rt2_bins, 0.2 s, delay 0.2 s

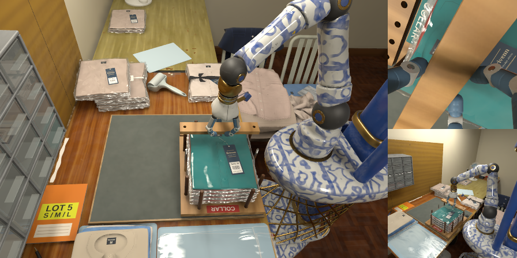R 414 -31 191, 0 -4 -100, 6 100 -4, 45, tips 0 -38 147, 20 17 144, -21 17 145. Base. Camera 609 549 856, -12 -66 -74, -99 11 5

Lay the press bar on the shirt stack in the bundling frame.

0 129 148 128 128 128 128 201 128 128 128 128 128 128 128 128 128 128 128 128
